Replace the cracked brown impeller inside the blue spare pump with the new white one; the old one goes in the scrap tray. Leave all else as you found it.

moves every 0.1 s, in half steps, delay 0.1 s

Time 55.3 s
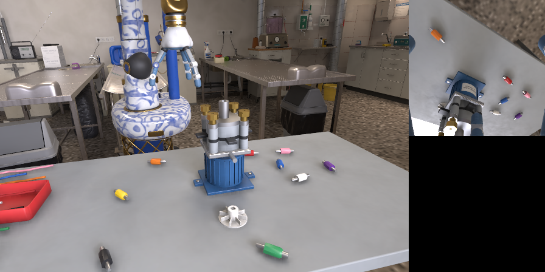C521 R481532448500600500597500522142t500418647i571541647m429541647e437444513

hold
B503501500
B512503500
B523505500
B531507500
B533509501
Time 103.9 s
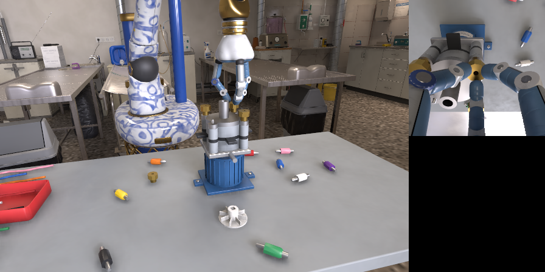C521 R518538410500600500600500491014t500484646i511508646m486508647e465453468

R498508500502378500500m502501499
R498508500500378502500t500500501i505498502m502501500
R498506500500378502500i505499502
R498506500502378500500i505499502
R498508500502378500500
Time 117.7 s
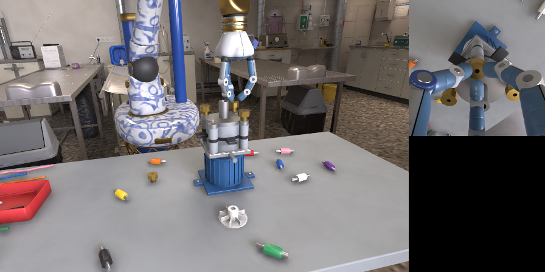C521 R518537410500600500513500401015t500485647i514508647m487508646e467453470

R500500500500618502500
R500500500498616500500
R498500502498608500500
R500508502500566500500
R500516500500516500500
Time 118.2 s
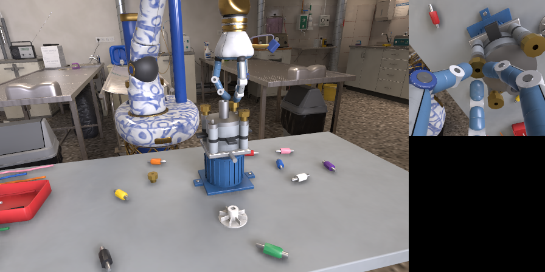C521 R518537410500600500427500432015t500485647i514508647m487508646e470453472

R500512500500454500500
R500508502500406500500
R500508500502386500500
R500508502502382500500t500499500i501498501
R500508502502378500500
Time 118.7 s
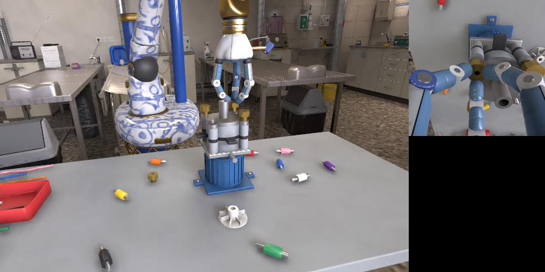C521 R518538410500600500495500400015t500485647i512509646m486507646e468453471

R500508502502380500500i502497501m501501501
R500508500502382500500
R500508502502380500500i503497501
R500508502502380500500i503497501
R500508502502380502500m501502500
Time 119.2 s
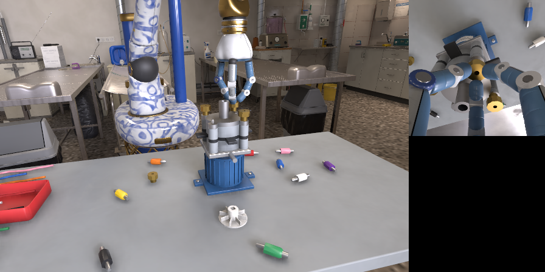C521 R518538410501600500582499442015t500484647i512509646m486507647e465453469

R500508502502380502500
R500508502502380500500
R500508502502380500500i503497502
R500508502502382500500i504498502m501503501
R498508500500382500500t500501500i504498502
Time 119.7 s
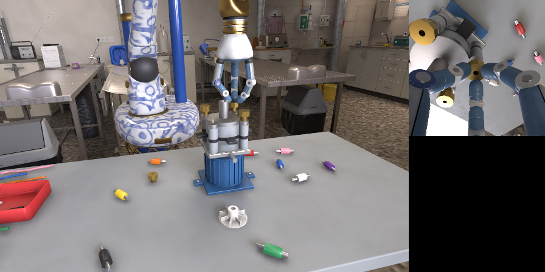C521 R518538410500600500588500547014t500484647i512507646m486507646e462453466

R498508500500380500500
R498508500500380500500e494504491
R500508498500380500500i505499502e494504489
R500508498500380500500
R500508498500388500500t500502500
